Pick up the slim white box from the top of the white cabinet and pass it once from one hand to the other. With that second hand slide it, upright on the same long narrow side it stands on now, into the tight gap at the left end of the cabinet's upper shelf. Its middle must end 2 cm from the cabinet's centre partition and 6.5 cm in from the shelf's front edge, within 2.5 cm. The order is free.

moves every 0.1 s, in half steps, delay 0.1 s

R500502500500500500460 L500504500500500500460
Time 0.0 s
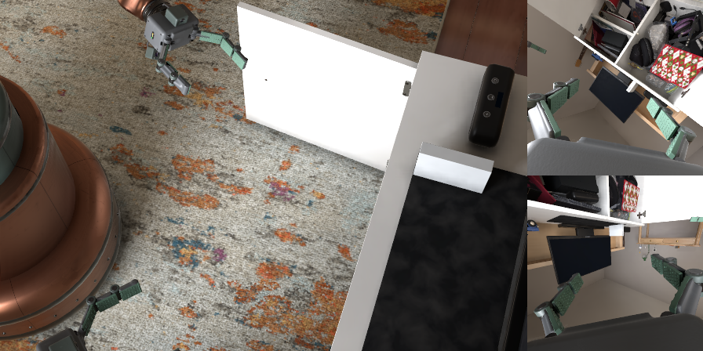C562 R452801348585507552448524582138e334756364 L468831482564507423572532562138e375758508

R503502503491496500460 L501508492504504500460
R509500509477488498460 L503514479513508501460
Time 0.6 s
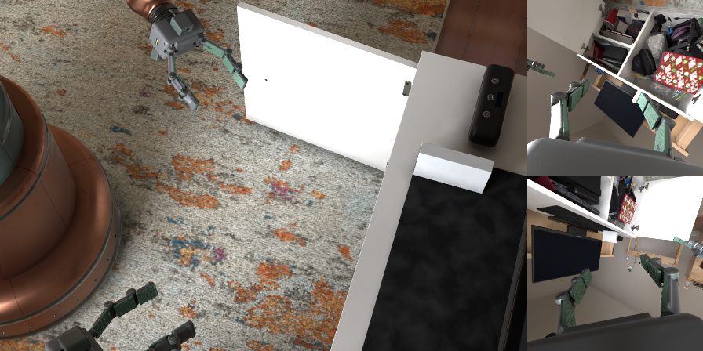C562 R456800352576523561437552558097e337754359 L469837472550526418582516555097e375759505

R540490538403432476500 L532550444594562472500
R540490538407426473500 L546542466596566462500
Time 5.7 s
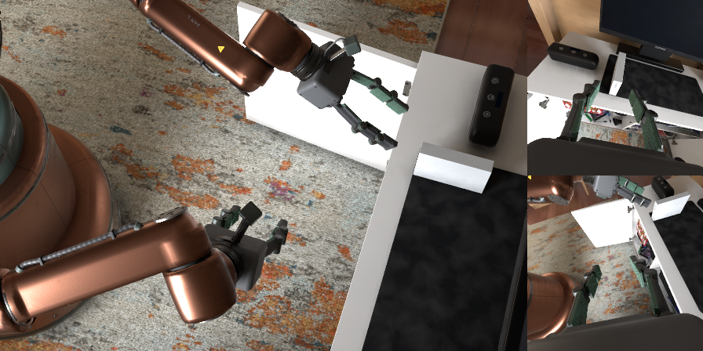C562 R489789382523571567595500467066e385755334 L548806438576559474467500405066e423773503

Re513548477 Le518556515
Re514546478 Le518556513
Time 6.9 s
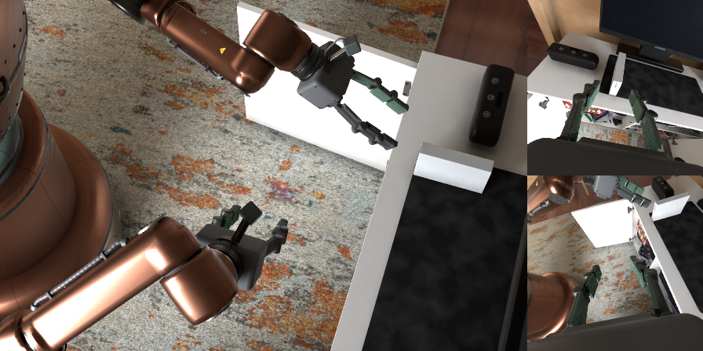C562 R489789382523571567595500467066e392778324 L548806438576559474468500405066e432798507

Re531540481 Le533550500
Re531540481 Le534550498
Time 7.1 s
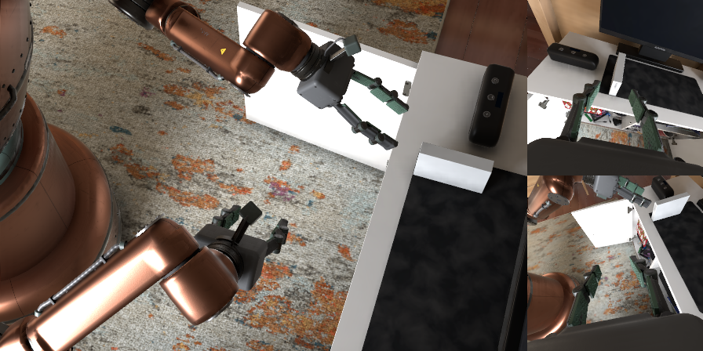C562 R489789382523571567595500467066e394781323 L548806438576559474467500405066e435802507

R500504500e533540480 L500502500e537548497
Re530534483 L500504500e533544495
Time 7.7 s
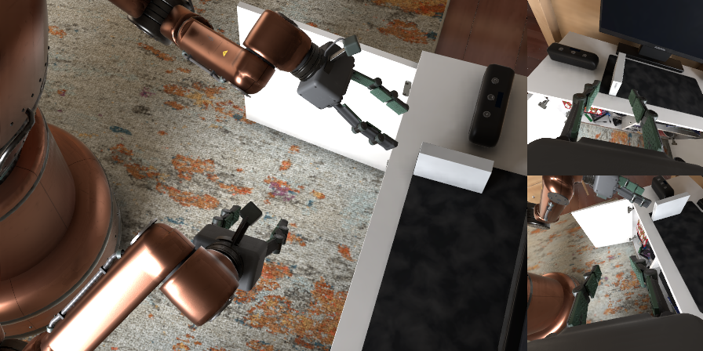C562 R489789382523571567595499468066e401792319 L548806438576559474467500405066e442815506

L500504500e520518496
R499504502 L500506500e515514496
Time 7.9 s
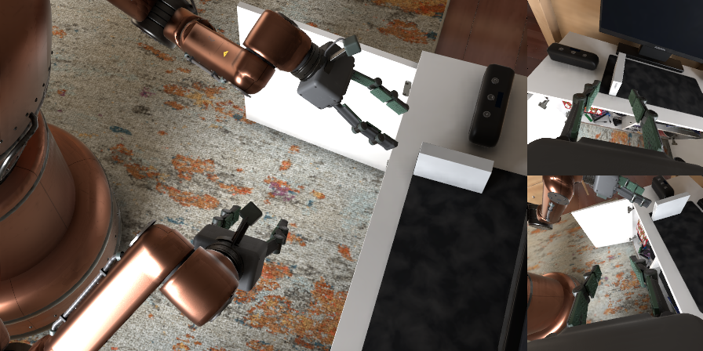C562 R489789382523571567595500467066e402793318 L548806438576559474467500405066e443816506

Le512510497
hold
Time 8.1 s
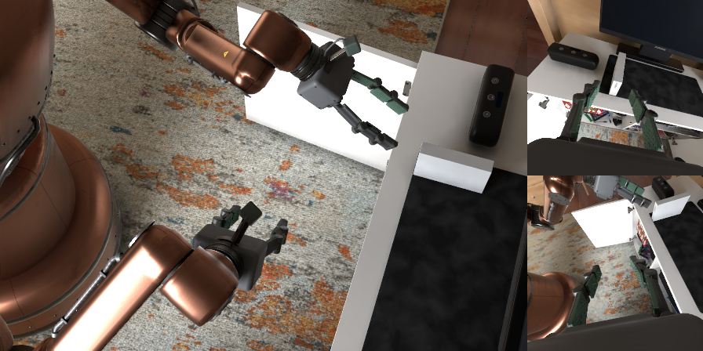C562 R490789382523571567595500468066e403795318 L548806438576559474467500405066e444818506

hold
hold
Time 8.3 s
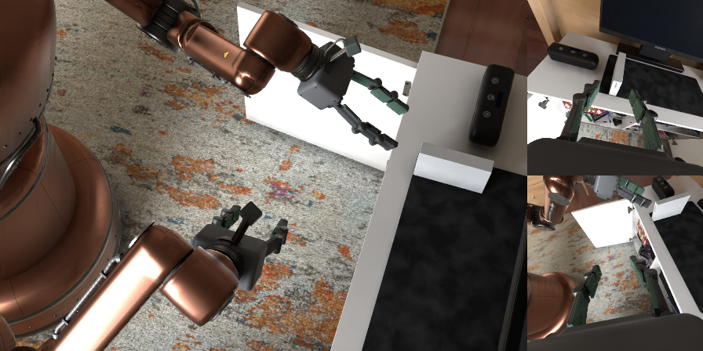C562 R489789382523571567595500468066e403795318 L548806438576559474467500405066e444818506

L501504498
L511512494501500503500
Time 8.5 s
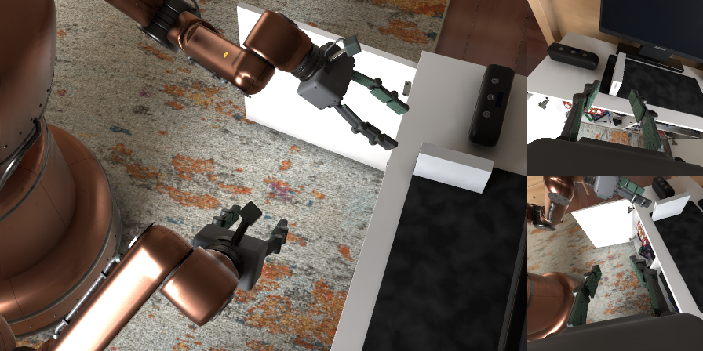C562 R489789382523571567595500468066e403795318 L548806438576559474468500405066e444818506

R500504500 L525524487500500504500
L548540478503500508500
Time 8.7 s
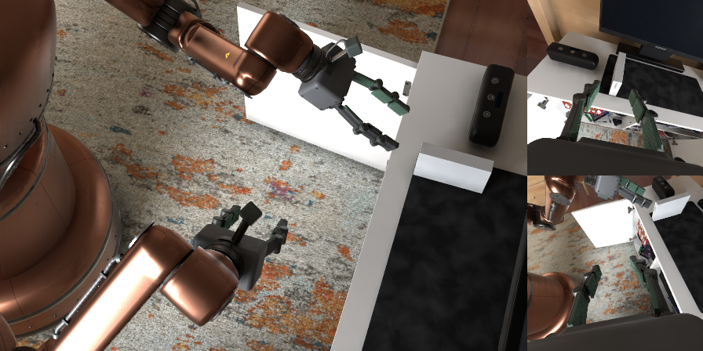C562 R489789382523571567595500468066e403795318 L550807437576560474467500405066e445818505

L563554472504500511500
L571556469
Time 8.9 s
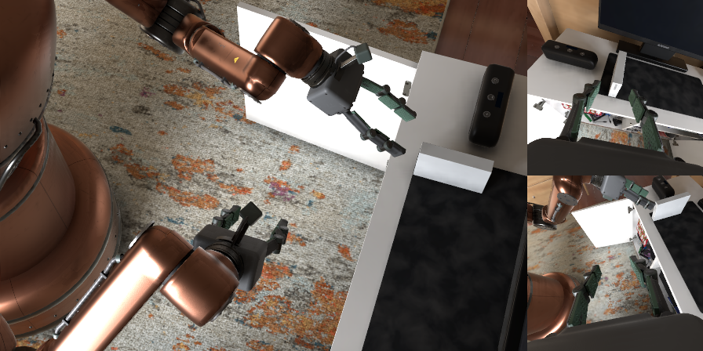C562 R490789382523571567595500468066e403795318 L555811435574562475468500405066e448816502

L570554472502500505460
L558546478501500503460
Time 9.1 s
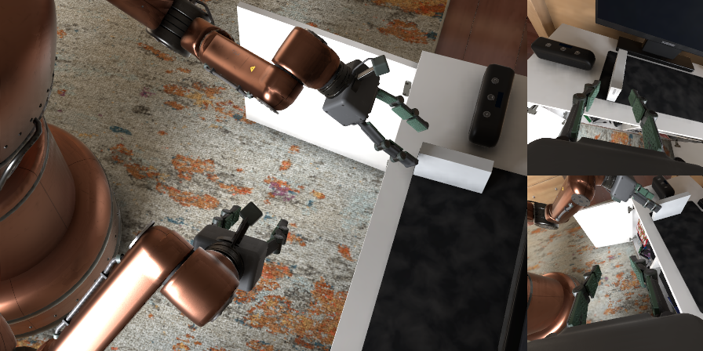C562 R490789382523571567595500468066e403795318 L559815433573564475467500405066e450815501

L544536485500500500460
L524524491500500500461
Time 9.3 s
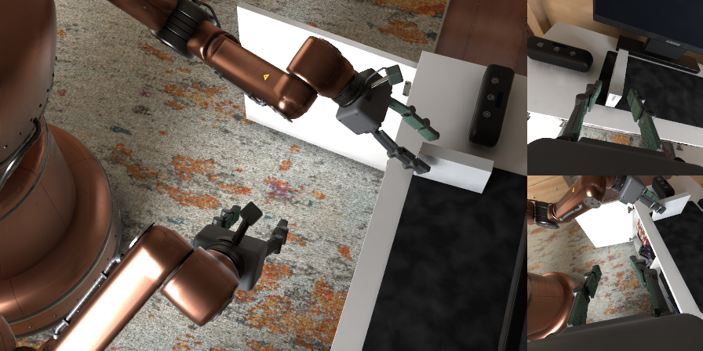C562 R490789382523571567595500468066e403795318 L565819431572564475468500405052e453813497

L511512496
hold
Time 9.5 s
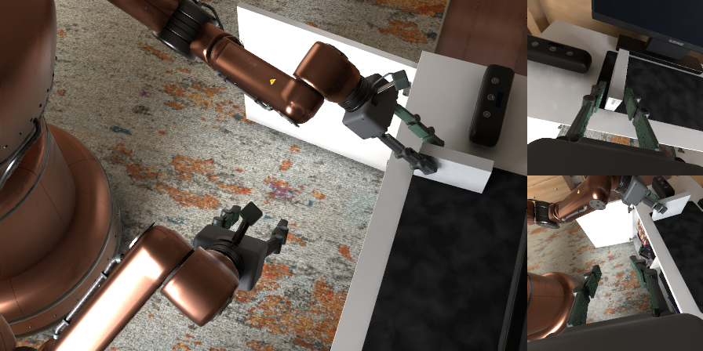C562 R490789382523571567595500468066e403795318 L566820430572564475468500405039e454813497

L500502500
hold
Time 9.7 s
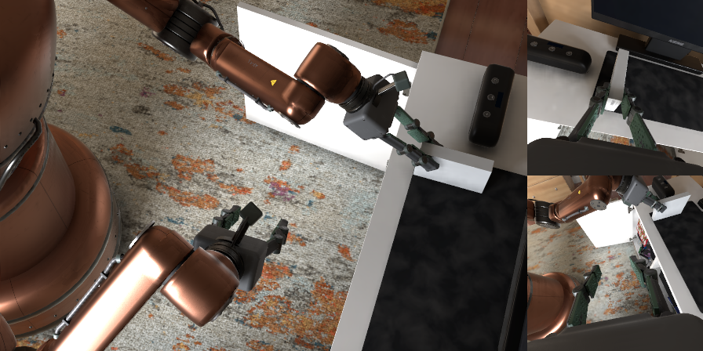C562 R490789382523571567595500468066e403795318 L566820430572564475468500405024e454813497

hold
L499502502500500500495
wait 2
L500502500
L497498501
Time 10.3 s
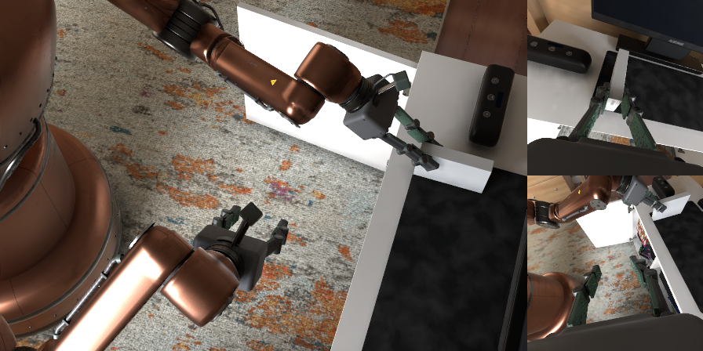C562 R490789382523571567595500468066e403795318 L566820430572564475467500405024e454813497

L492482503
L485464504500502500500
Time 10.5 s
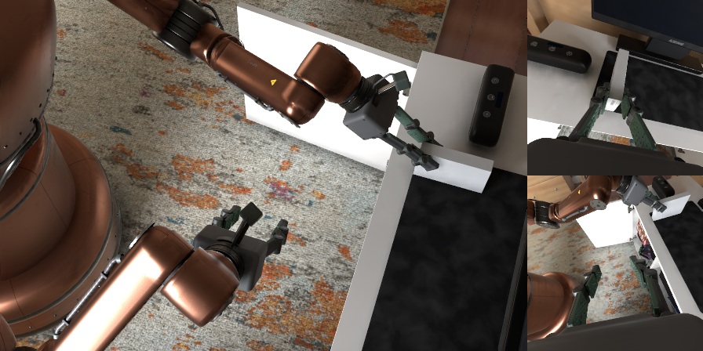C562 R490789382523571567595500468066e403795318 L566820430572564475468500405024e454813497

L471452500498510499500
L458454496500522500500
